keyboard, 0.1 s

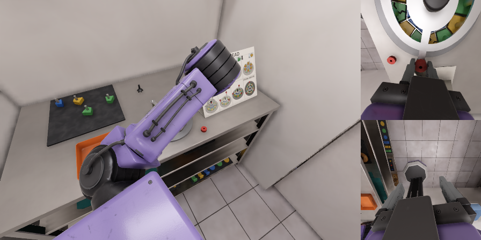R 371 243 -5, 0 100 0, 62 0 -79, 94. L 52 532 580, 0 100 0, -23 0 97, 30. Base. Head 52 48. Camera 628, 0 74 67, 100 0 0

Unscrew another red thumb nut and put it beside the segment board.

L> z15
